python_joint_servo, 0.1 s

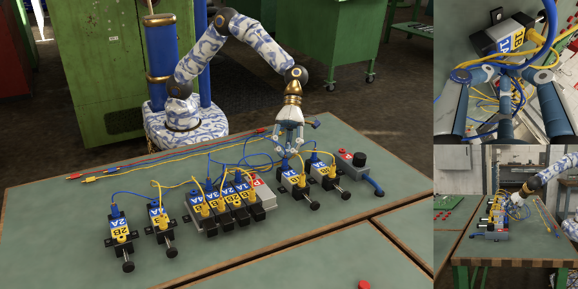R joints -52 33 -28 91 -37 48 94, 616 156 92, 55 -44 -71, 53 -48 70, 10, tips 0 -18 147, 10 4 145, -9 4 145. Torso joints 431. Base. Camera 1383 -368 701, -79 31 -53, 39 92 -3
arm.servo_j([-0.912, 0.569, -0.484, 1.582, -0.642, 0.845, 1.636])
arm.gripper.move(0.010)
arm.move_thumb(0.000, -0.018, 0.147)
arm.move_index(0.010, 0.004, 0.145)
arm.move_middle(-0.009, 0.004, 0.145)
torso.move(0.431)
base.move(0.000, 0.000, 0.000)

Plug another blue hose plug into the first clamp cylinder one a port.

arm.servo_j([-0.908, 0.572, -0.481, 1.581, -0.638, 0.844, 1.633])
arm.gripper.move(0.000)
arm.move_index(0.000, 0.000, 0.140)
arm.move_middle(0.001, -0.001, 0.140)
